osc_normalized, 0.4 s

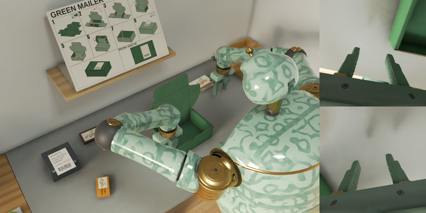R 550 -314 841, 1 1 -100, -4 -100 -1, 50. L 404 133 869, 1 1 -100, -4 -100 -1, 50. Base. Camera -270 685 1982, 56 -43 -70, -62 -78 -2

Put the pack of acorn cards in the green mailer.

[0.000, 0.000, 0.000, 0.000, 0.000, 0.000, 0.09, 0.000, 0.000, 0.000, 0.000, 0.000, 0.000, 0.09, 0.064, -0.007, 0.022]
